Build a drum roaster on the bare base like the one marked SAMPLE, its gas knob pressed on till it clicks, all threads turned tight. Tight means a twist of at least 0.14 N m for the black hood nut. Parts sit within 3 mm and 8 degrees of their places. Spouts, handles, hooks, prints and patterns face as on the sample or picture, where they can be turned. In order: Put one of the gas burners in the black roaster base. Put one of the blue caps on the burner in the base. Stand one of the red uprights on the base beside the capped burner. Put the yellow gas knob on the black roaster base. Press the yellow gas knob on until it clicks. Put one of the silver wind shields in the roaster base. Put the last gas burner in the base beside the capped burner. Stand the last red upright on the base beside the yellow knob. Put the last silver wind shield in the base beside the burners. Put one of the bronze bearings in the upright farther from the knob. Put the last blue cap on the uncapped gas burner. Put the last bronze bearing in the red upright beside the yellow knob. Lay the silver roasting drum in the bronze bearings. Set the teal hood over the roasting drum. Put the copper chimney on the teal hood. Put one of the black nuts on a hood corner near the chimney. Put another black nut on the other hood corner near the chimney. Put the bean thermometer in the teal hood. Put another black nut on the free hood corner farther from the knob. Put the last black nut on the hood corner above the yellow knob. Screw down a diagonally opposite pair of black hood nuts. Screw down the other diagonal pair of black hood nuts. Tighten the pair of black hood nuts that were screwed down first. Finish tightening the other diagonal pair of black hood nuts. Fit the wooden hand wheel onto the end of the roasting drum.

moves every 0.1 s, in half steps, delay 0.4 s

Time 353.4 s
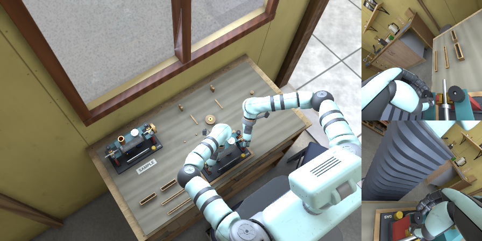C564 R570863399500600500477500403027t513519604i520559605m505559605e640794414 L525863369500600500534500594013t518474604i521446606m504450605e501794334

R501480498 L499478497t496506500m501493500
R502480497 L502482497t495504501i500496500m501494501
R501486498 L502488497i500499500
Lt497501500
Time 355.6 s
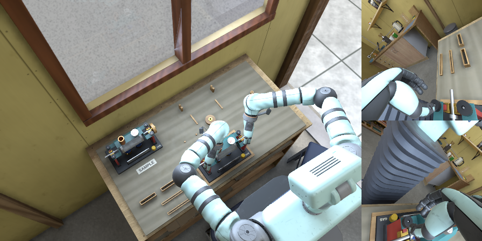C564 R570854399500600500475500403027t513519604i520559605m505559605e642789415 L523855368500600500524500597028t513481605i520440606m505440605e497786333

R455472552500532500500e471486502 L463506480500436500500
R453480556500532500500e465488500 L466506480500438500500
R453488556502532501500 L466508480500438500500
R454492559502532501500 L466510480501438498500
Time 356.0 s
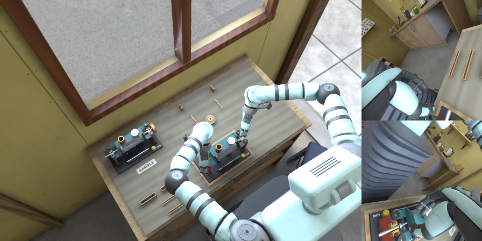C564 R565844405500600500458500409027t513519604i520559605m505559605e643784417 L515855365500600500481500598028t513481605i520440606m505440605e490786327

R454492559502532501500 L466508480501438498500
R455494557502530501500 L467508481500438500500
R458496552502528501500 L467510481500438500500
R462498545502524501500 L465510481502438501500
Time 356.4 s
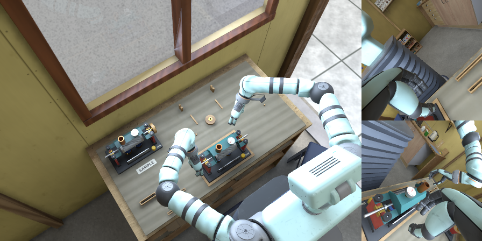C564 R555841418500600500437500422027t513519604i520559605m505559605e636782417 L507858361500600500437500578028t513481605i520440606m505440605e482787317

R468498539503516499500 L466510480500438500500
R474498531 L467510481500438500500
R485498521502502501500 L467510481500436500500e483496441
R493498512 L467510481500436500500
